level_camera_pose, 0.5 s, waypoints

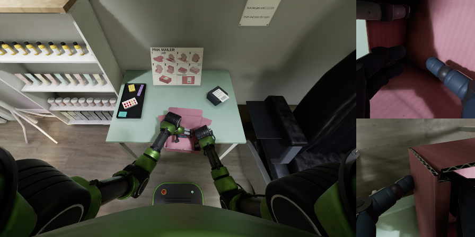R 145 918 298, -25 97 2, -96 -25 10, 3, tips 0 -8 142, 12 12 145, -12 12 145. L 65 871 364, 65 76 -3, -76 65 3, 25, tips 0 21 144, 12 -20 146, -12 -21 146. Base. Head 0 60. Camera 936, 0 87 50, 100 0 0
R536729324475597502404475510003t500500500i500500500m500500500 L516718341565576497424565503025t500500500i500500500m500500500 B500500500 E500500

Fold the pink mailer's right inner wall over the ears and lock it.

R536730325475597502404475510000t500523487i500479489m500480490 L532713343578562498438578501030t500503501i500498501m500498501
